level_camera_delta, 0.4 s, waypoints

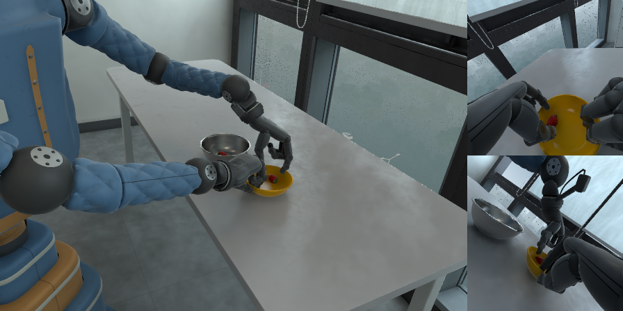R 67 504 779, 36 86 37, 59 -52 63, 0, tips 17 37 123, 24 53 125, 6 51 125, -13 40 59. L 125 492 849, 0 97 -26, -100 0 -2, 19, tips 17 -22 124, 26 -71 125, 6 -44 75, -13 -40 67. Camera 538, 2 48 88, 100 -5 0

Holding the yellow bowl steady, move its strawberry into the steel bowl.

R500500500t501511497i500494498m500494497r500502497 L494519501500500500501t500500500i500500500m500500500r500500500
